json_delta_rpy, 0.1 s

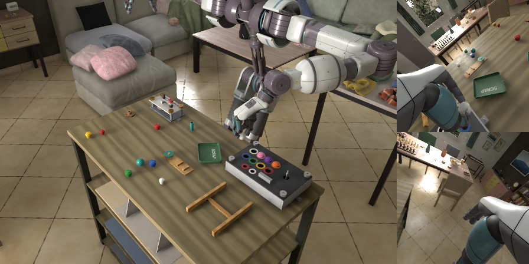R 419 -459 1312, -1 1 -100, 90 -44 -1, 119, tips 21 -14 152, 30 130 154, 6 130 155. L 540 449 1044, 1 0 -100, -96 28 -1, 10, tips 21 -37 153, 23 -81 155, 9 -55 79. Base. Camera 1390 1165 1862, -52 -61 -60, -76 65 0

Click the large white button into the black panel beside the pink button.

{"left": {"position": {"x": -8.9, "y": 10.7, "z": -12.8}, "grip": 0.00}}
